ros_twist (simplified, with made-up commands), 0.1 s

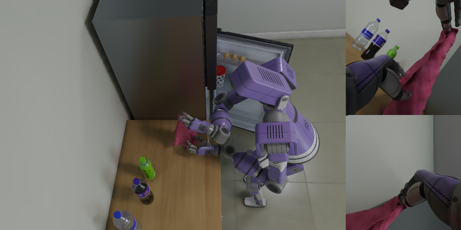R 502 68 1209, 82 -57 -5, 38 48 79, 0, tips 15 39 125, 21 51 126, 9 53 127, -13 47 122. L 465 71 979, 78 -60 -14, -62 -73 -29, 42, tips 15 -18 125, 21 -76 125, 4 -75 125, -13 -76 122. Camera 285 829 2410, 18 -53 -83, -98 -15 -12

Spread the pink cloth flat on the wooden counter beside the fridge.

right_twist: {linear: {x: 0.000, y: 0.000, z: 0.000}, angular: {x: 0.00, y: 0.00, z: 0.00}}
right_gripper: {position: 0.000}
right_thumb: {thumb_x: 0.000, thumb_y: 0.000, thumb_z: 0.000}
right_index: {index_x: 0.000, index_y: 0.000, index_z: 0.000}
right_middle: {middle_x: 0.000, middle_y: 0.000, middle_z: 0.000}
right_ring: {ring_x: 0.000, ring_y: 0.000, ring_z: 0.000}
left_twist: {linear: {x: 0.000, y: 0.000, z: 0.000}, angular: {x: 0.00, y: 0.00, z: 0.00}}
left_gripper: {position: 0.042}
left_thumb: {thumb_x: 0.000, thumb_y: 0.000, thumb_z: 0.000}
left_index: {index_x: 0.000, index_y: 0.000, index_z: 0.000}
left_middle: {middle_x: 0.000, middle_y: 0.000, middle_z: 0.000}
left_ring: {ring_x: 0.000, ring_y: 0.000, ring_z: 0.000}
